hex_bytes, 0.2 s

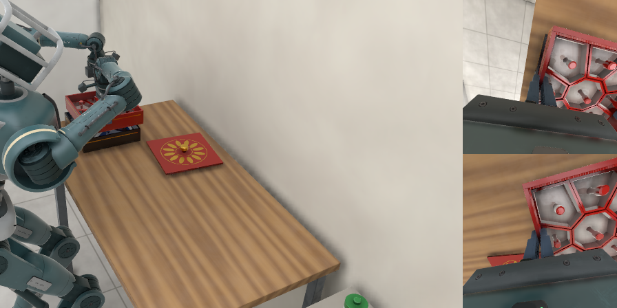R -357 979 1659, -1 100 -2, -53 1 85, 6. L -432 983 1868, 1 100 0, 53 -1 -85, 6. Base. Camera 1103, 5 55 84, 100 -9 0

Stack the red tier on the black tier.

7FD80281A800800800FFF7FF7FD81B800800800FFF800800800
